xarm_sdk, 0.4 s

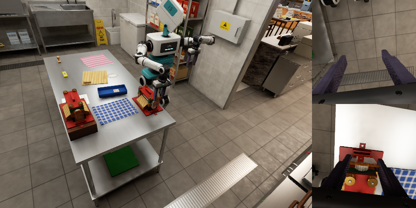R 595 -401 176, -2 -5 -100, -1 -100 5, 59. L 372 125 266, 0 0 -100, -1 100 0, 80. Base. Camera 1449 -1076 1005, -61 47 -63, 54 84 10
right.set_servo_cartesian([595.4, -400.6, 175.8, 176.8, 1.2, -0.7])
right.set_gripper_position(393)
left.set_servo_cartesian([371.8, 124.9, 265.9, -179.9, -0.2, -179.5])
left.set_gripper_position(533)
base.move(0.0, 0.0, 0.0)

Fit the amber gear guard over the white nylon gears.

right.set_servo_cartesian([595.3, -400.5, 145.1, 176.9, 1.1, -0.7])
right.set_gripper_position(369)
left.set_servo_cartesian([371.7, 124.9, 265.8, -179.9, -0.2, -179.5])
base.move(-0.1, 0.0, 0.0)
